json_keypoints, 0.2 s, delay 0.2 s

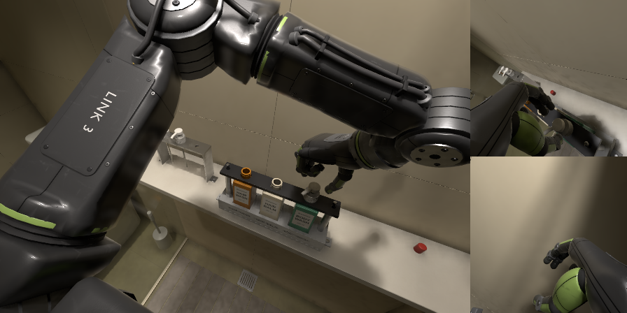R 436 -168 690, 26 5 -96, 95 16 26, 52, tips 15 13 124, 24 81 126, 6 80 125, -10 40 66, -21 39 59. L 417 -4 213, 1 1 -100, -54 -84 -1, 40, tips 15 -19 124, 24 -74 125, 6 -74 125, -10 -40 66, -22 -39 59. Base. Head 25 44. Camera 98 33 537, 66 30 -69, 42 -91 0
{"right": {"points": [404.7, -174.0, 806.1, 401.5, -174.1, 680.8, 470.2, -162.3, 699.9], "thumb": [14.7, 13.2, 124.2], "index": [23.9, 80.8, 125.8], "middle": [6.4, 80.3, 125.4], "ring": [-10.0, 40.4, 66.2], "little": [-21.2, 39.3, 59.4]}, "left": {"points": [415.8, -4.6, 333.1, 400.4, -29.1, 212.9, 432.8, 21.2, 213.4], "thumb": [15.3, -19.2, 124.3], "index": [24.1, -74.4, 125.1], "middle": [6.1, -73.8, 124.8], "ring": [-10.3, -40.5, 65.6], "little": [-21.8, -39.1, 59.5]}, "base": [0.0, 0.0, 0.000], "head": [0.432, 0.762]}

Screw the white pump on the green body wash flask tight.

{"right": {"points": [405.5, -173.4, 805.9, 402.1, -173.5, 680.6, 471.0, -161.7, 699.7], "thumb": [14.8, 13.3, 124.2], "middle": [6.4, 80.7, 125.3], "little": [-21.7, 39.4, 59.0]}, "left": {"points": [416.0, -5.4, 294.1, 411.9, -24.4, 174.0, 420.1, 15.1, 174.2], "thumb": [15.3, -31.2, 124.3], "index": [24.1, -63.4, 125.1], "middle": [6.1, -62.8, 124.8], "ring": [-10.3, -40.6, 64.9], "little": [-21.5, -39.0, 59.4]}, "base": [0.0, -0.2, 0.000], "head": [0.429, 0.762]}
